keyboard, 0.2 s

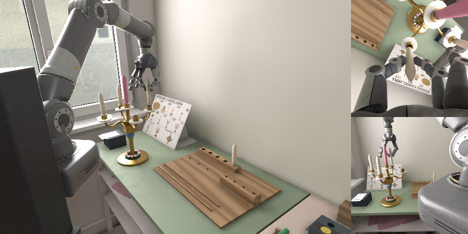R -157 254 1243, -2 100 1, -89 -3 45, 14, tips 0 -19 175, 30 95 177, 0 18 177, -30 95 176. Base. Camera 1405, -2 33 95, 100 5 0

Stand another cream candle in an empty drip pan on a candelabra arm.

> a1 f2 x13
